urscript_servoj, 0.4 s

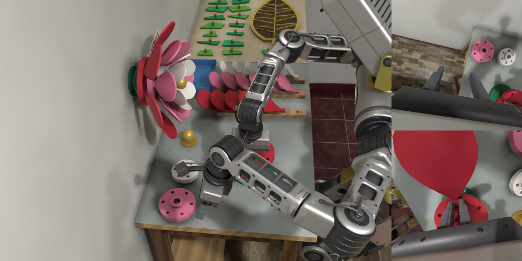R joints 104 -15 -100 69 107 -83 -16, 387 153 104, 0 -1 -100, 99 14 0, 12. L joints 138 74 -123 101 -86 84 31, 459 412 212, 34 4 -94, 13 -99 0, 60. Torso joints 308. Base. Camera 209 1012 1086, 27 -67 -69, -95 -28 -10
servoj([1.8138, -0.2644, -1.7509, 1.1993, 1.8744, -1.4420, -0.2845]) # right
rq_move(226) # right
servoj([2.4105, 1.2852, -2.1486, 1.7564, -1.4970, 1.4670, 0.5491]) # left
rq_move(116) # left
set_torso([0.308])
set_base([0.000, 0.000, 0.0000])

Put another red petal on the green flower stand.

servoj([1.8312, -0.2622, -1.7306, 1.1943, 1.8840, -1.4645, -0.2877]) # right
rq_move(191) # right
set_base([0.000, 0.000, -0.0002])
